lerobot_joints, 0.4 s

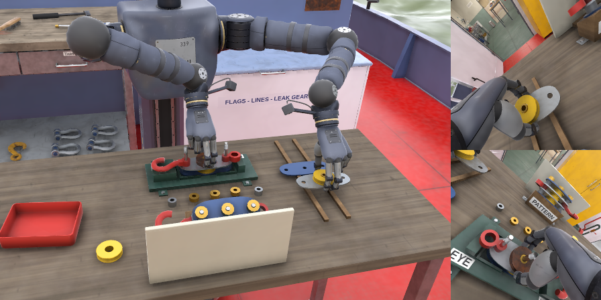R joints 113 11 -115 126 -116 80 -54, 418 -1 54, 0 0 -100, 99 -11 0, 48, tips 15 15 124, 24 77 125, 7 78 125, -10 41 58, -21 39 53. L joints 93 56 -100 101 62 -55 49, 609 257 55, 2 0 -100, -99 11 -2, 54, tips 15 -12 125, 23 -80 126, 6 -81 125, -10 -43 56, -22 -42 51. Torso joints 639. Base. Camera 1387 -341 734, -78 32 -54, 35 93 4
{"right_j1.pos": 112.9, "right_j2.pos": 10.8, "right_j3.pos": -115.2, "right_j4.pos": 125.6, "right_j5.pos": -116.2, "right_j6.pos": 80.0, "right_j7.pos": -54.3, "right_grip.pos": 50, "right_thumb_x.pos": 14.5, "right_thumb_y.pos": 14.7, "right_thumb_z.pos": 124.2, "right_index_x.pos": 24.3, "right_index_y.pos": 77.5, "right_index_z.pos": 125.3, "right_middle_x.pos": 6.5, "right_middle_y.pos": 78.0, "right_middle_z.pos": 125.3, "right_ring_x.pos": -9.7, "right_ring_y.pos": 40.8, "right_ring_z.pos": 58.3, "right_little_x.pos": -21.1, "right_little_y.pos": 39.5, "right_little_z.pos": 53.1, "left_j1.pos": 93.2, "left_j2.pos": 56.0, "left_j3.pos": -99.6, "left_j4.pos": 101.1, "left_j5.pos": 62.4, "left_j6.pos": -54.9, "left_j7.pos": 49.2, "left_grip.pos": 56, "left_thumb_x.pos": 14.8, "left_thumb_y.pos": -11.5, "left_thumb_z.pos": 124.5, "left_index_x.pos": 23.3, "left_index_y.pos": -80.4, "left_index_z.pos": 125.5, "left_middle_x.pos": 6.2, "left_middle_y.pos": -80.5, "left_middle_z.pos": 125.3, "left_ring_x.pos": -9.9, "left_ring_y.pos": -42.9, "left_ring_z.pos": 56.2, "left_little_x.pos": -21.9, "left_little_y.pos": -42.0, "left_little_z.pos": 50.9, "t1.pos": 638.6, "forward.pos": 0.0, "left.pos": 0.0, "turn_left.pos": 0.0}

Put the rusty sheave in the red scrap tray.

{"right_j1.pos": 117.7, "right_j2.pos": 13.1, "right_j3.pos": -110.4, "right_j4.pos": 125.9, "right_j5.pos": -109.3, "right_j6.pos": 81.1, "right_j7.pos": -58.8, "right_grip.pos": 35, "right_thumb_x.pos": 16.4, "right_thumb_y.pos": 41.1, "right_thumb_z.pos": 118.7, "right_index_x.pos": 22.8, "right_index_y.pos": 64.3, "right_index_z.pos": 123.2, "right_middle_x.pos": 6.2, "right_middle_y.pos": 64.5, "right_middle_z.pos": 122.0, "right_ring_x.pos": -9.7, "right_ring_y.pos": 41.2, "right_ring_z.pos": 57.3, "right_little_x.pos": -21.1, "right_little_y.pos": 40.4, "right_little_z.pos": 51.9, "left_j1.pos": 93.4, "left_j2.pos": 56.0, "left_j3.pos": -99.5, "left_j4.pos": 101.4, "left_j5.pos": 62.4, "left_j6.pos": -55.1, "left_j7.pos": 49.4, "left_grip.pos": 41, "left_thumb_x.pos": 16.4, "left_thumb_y.pos": -41.5, "left_thumb_z.pos": 118.5, "left_index_x.pos": 22.7, "left_index_y.pos": -64.4, "left_index_z.pos": 123.4, "left_middle_x.pos": 6.3, "left_middle_y.pos": -65.4, "left_middle_z.pos": 121.9, "left_ring_x.pos": -10.1, "left_ring_y.pos": -42.4, "left_ring_z.pos": 56.0, "left_little_x.pos": -21.4, "left_little_y.pos": -41.6, "left_little_z.pos": 51.2, "t1.pos": 638.8, "forward.pos": 0.0, "left.pos": 0.0, "turn_left.pos": 0.0}
